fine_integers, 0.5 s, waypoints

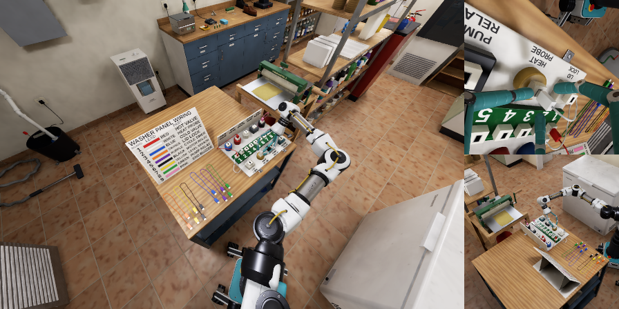R 181 -691 68, 32 53 -79, 39 68 62, 36, tips 0 -19 197, 25 11 198, -25 12 198. Base. Head -71 56. Camera 177 -79 902, 18 -53 -83, -95 -32 0
18064,-69114,6754,7319,27137,9332,3641,0,-1920,19683,2455,1137,19796,-2488,1183,19802,0,0,0,-12465,9748

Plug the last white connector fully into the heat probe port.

18059,-69098,6780,7317,27138,9323,2696,0,-1972,19920,1714,999,19944,-1788,983,19902,-2,25,0,-12465,9748
